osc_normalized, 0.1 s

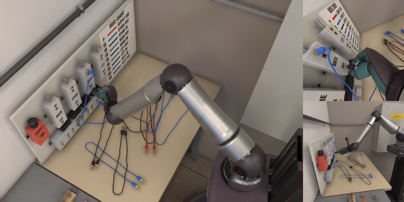R 712 -257 191, 89 -24 -39, -34 -92 -21, 6, tips 15 32 125, 15 63 125, 7 43 73, -10 41 64, -21 39 59. Base. Camera 244 507 1280, 16 -57 -80, -96 -27 0

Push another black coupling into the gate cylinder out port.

[-0.090, -0.013, 0.041, -0.002, 0.037, -0.035, 0.72, 0.000, 0.000, 0.000, 0.000, 0.000, 0.000, 0.000, 0.000, 0.000, -0.001, 0.000, 0.009, 0.000, 0.000, 0.000, 0.000, 0.000, 0.000]
